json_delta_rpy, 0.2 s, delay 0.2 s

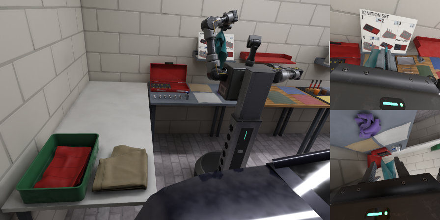R 495 -246 1026, 14 84 -53, -99 17 0, 50. L 526 83 1490, 87 -15 -47, -17 -98 -1, 5. Base. Camera -1379 865 1626, 88 -14 -46, -12 -99 7

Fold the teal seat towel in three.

{"left": {"position": {"x": -0.3, "y": 1.1, "z": 0.5}, "grip": 0.03}, "base": {"forward": -20.7, "left": -0.9, "turn_left": 5.3}}
